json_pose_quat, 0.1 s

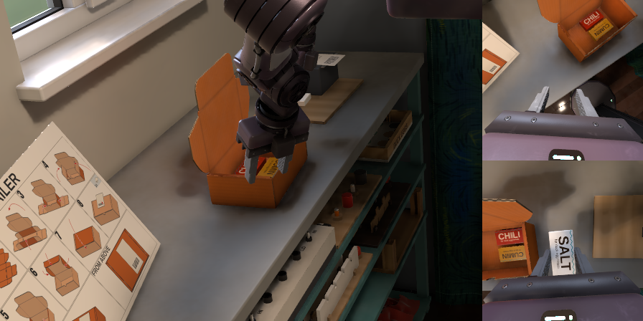R 473 -178 111, 26 3 -96, 11 -99 0, 45. L 316 227 151, 36 -21 -91, -57 -82 -4, 53. Base. Camera -320 1284 774, 49 -76 -44, -87 -48 -14
{"right": {"position": [0.473, -0.178, 0.111], "rotation": [0.008, -0.990, -0.056, -0.132], "gripper": 0.045}, "left": {"position": [0.316, 0.227, 0.151], "rotation": [0.047, 0.932, -0.294, 0.209], "gripper": 0.053}, "base": [0.000, 0.000, 0.000]}

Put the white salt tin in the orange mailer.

{"right": {"position": [0.464, -0.120, 0.120], "rotation": [0.008, -0.989, -0.061, -0.132], "gripper": 0.035}, "left": {"position": [0.315, 0.227, 0.151]}}
